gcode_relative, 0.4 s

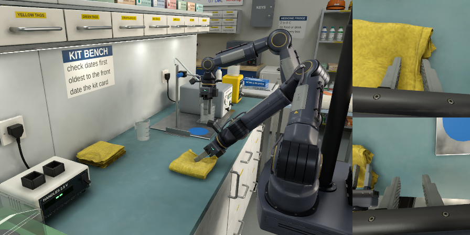R 484 -195 164, -6 17 -98, 3 -98 -17, 34. L 440 -5 19, 70 8 -71, 0 -99 -11, 32. Base. Camera 54 953 567, 44 -84 -33, -89 -46 1

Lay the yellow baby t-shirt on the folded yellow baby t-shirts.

T2 G91 G1 X0.3 Y3.2 Z0.8 A1.5 B-0.4 C0.0 S24.8
